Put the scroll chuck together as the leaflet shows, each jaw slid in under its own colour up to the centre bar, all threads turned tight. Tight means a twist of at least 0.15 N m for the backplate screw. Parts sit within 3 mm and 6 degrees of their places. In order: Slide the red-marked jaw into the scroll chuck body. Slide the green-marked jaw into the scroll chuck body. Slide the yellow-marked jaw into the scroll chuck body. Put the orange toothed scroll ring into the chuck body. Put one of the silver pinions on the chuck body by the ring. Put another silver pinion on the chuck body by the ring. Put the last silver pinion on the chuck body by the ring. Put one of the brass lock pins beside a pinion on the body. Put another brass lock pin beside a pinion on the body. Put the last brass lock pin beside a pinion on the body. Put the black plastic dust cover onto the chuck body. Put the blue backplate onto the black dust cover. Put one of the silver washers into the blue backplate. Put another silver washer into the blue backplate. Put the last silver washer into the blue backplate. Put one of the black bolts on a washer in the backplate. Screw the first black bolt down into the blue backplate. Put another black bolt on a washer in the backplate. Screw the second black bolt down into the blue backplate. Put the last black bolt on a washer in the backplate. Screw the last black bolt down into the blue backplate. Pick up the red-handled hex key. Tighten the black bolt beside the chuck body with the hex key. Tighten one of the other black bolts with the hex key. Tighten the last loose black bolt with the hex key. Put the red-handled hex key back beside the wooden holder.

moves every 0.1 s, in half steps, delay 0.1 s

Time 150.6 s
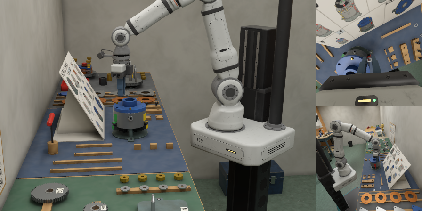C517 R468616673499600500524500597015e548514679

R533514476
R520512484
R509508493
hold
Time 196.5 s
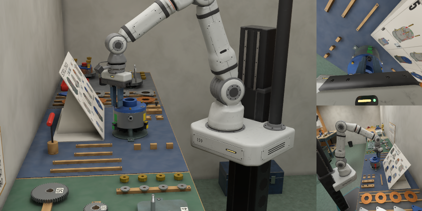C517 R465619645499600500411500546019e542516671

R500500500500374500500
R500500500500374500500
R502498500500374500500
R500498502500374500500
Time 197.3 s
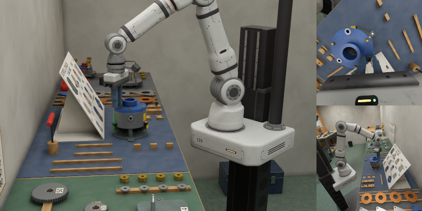C517 R465619645500600500471500404019e542516671

R500500500500448500500
R500500500500484500500
hold
hold
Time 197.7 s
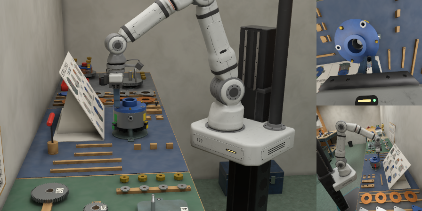C517 R465619646500600500505500400012e542516671

hold
R500500500500528500500
R500500500500574500500
R500500500500610500500
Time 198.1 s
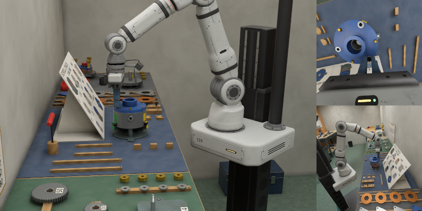C517 R465619646500600500493500400012e542516671

R500500500500624502500
R500500500500626502500
R500500500500626500500
R500500500500626500500
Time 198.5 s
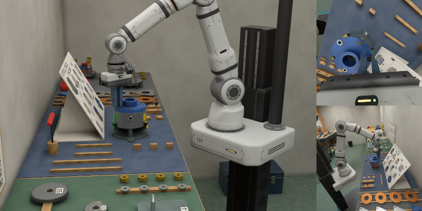C517 R465619646499600500414500449012e542516671

R500500500500626500500
R500500500500626500500
R500500500500626500500
R500500500500626500500
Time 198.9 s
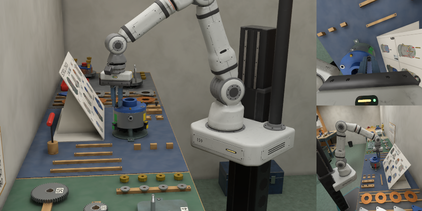C517 R465619646499600500403499523012e542516671

R500500500500626500500
R500500500500626500500
R500500500500626500500
R500500500500628500500
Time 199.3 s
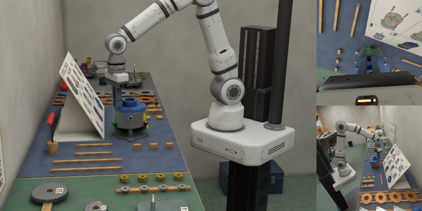C517 R465619646500600500456500590012e542516671

R500500500500628500500
R500500500500626500500
R500500500500626500500
R500500500500626500500
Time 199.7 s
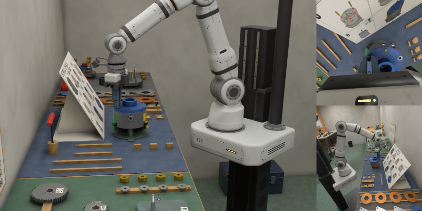C517 R465619646500600500541500591012e542516671

R500500500502626500500
R500500500502626500500
R500500500500626500500
R500500500500608500500
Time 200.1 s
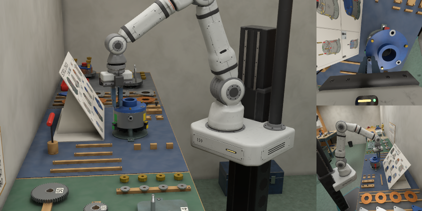C517 R465619646500600500597500526012e542516671

R500500500500578500500
R500500500500554500500
R500500500500544500500
R500500500500542500500
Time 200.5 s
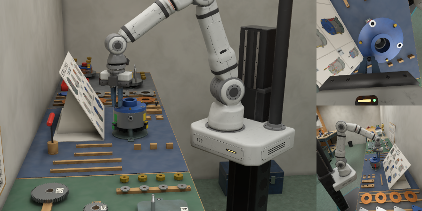C517 R465619646500600500596500474012e542516671

R500500500500540500500
R500500500500558500500
R500500500500590500500
R500500500500590500500
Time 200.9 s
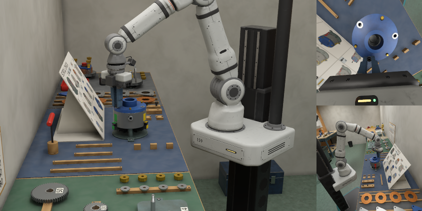C517 R465619646500600500580500441012e542516671

R500500500500552500500
hold
hold
hold
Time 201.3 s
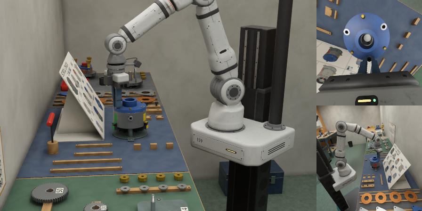C517 R465619646500600500557500418012e542516671

R500500500500500500510
R500500500500500500507
hold
hold
R502498500500474500500
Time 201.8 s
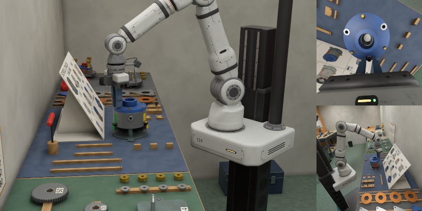C517 R465619646500600500557500418019e542516671

R502498500500426500500
R500500500500388500500
R500500500500376500500
R500500500500374500500
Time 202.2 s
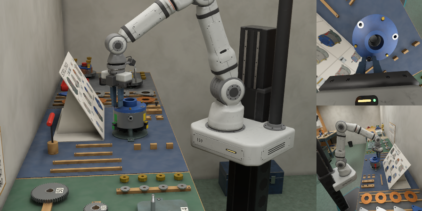C517 R465619646500600500591500459019e542516671

R500500500500374500500
R500500500500374500500
R500500500500374500500
R500498500500374500500
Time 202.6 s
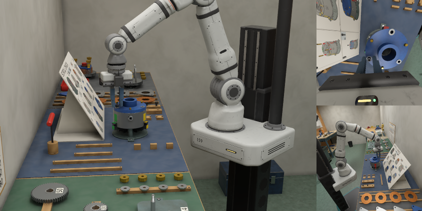C517 R465619645499600500590500544019e542516671

R500500500500374500500
R500500500500374498500
R500500500500374498500
R500500500500374500500
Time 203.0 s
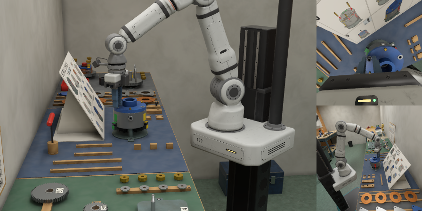C517 R465619645500600500513500599019e542516671

R500500500500374500500
R500500500500374500500
R500500500500374500500
R500500500500374500500
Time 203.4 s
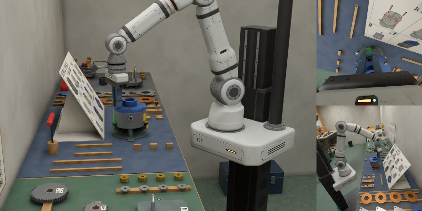C517 R465619645499600500440499580019e542516671

R500498500500374500500
R500498500500374500500
R500500500500372500500
R500500502500372500500
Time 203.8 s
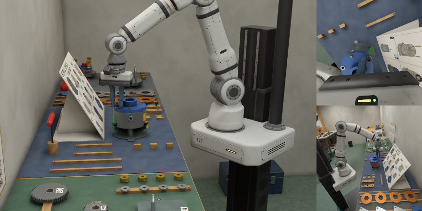C517 R465619645499600500400499505019e542516671

R500500500500374500500
R500500500500374500500
R502500500500374500500
R500500500500374500500
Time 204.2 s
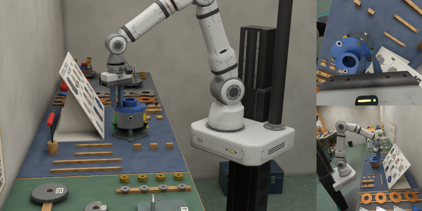C517 R465619645500600500433500426019e542516671

R500500500500374500500
R500500500500400500481
R500500500500448500500
R500498500500484500500
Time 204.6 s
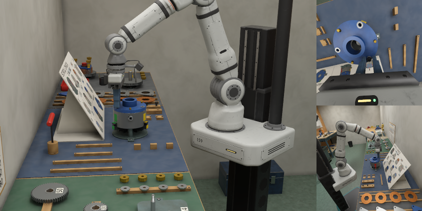C517 R465620645500600500502500400016e542516671

hold
hold
hold
R500498500500528500500
R500498500500574500500
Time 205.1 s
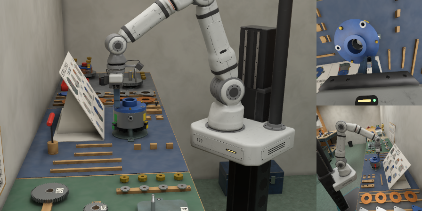C517 R465619646500600500505500400012e542516671

R500498500500610500500
R500498500500624500500
R500498500500626500500
R500498500500626500500
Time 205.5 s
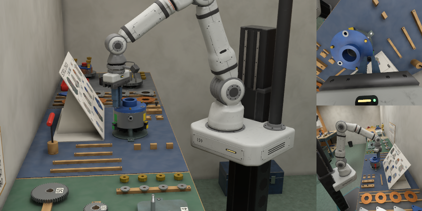C517 R465620646500600500444500417012e542516671

R500498500502626500500
R500498500502626500500
R500500500500626500500
R500500500500626500500
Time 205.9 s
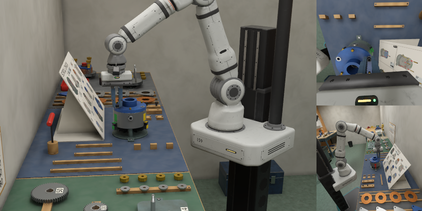C517 R465620645500600500400500502012e542516671

R500500500500626500500
R502500500500626500500
R502500500500626500500
R502500500500626500500
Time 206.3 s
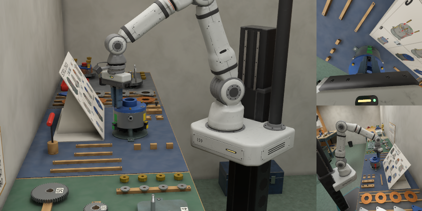C517 R465620645500600500429500571012e542516671

R502500500500628500500
R502500500500628500500
R502500500500626500500
R502500500500626500500
